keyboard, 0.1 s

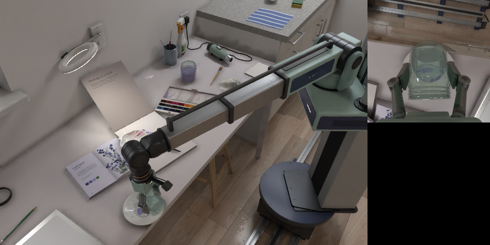R -118 977 667, 15 99 -7, -43 0 -90, 68. Base. Camera 1056, 0 67 74, 100 1 0

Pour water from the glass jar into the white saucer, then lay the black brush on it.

> d1 r2 s1 i2 j3 x14
